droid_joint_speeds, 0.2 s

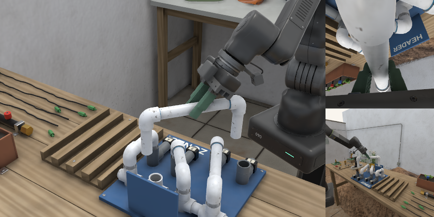R joints -19 14 107 -43 35 69, 548 24 233, 59 -21 -78, 33 94 0, 26. Torso joints 451. Camera 1078 638 729, -50 -69 -52, -81 59 -1

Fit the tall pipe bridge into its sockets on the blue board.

[-0.25, 0.23, 0.31, -0.75, -0.11, 1.23, 0.86, 0.001]
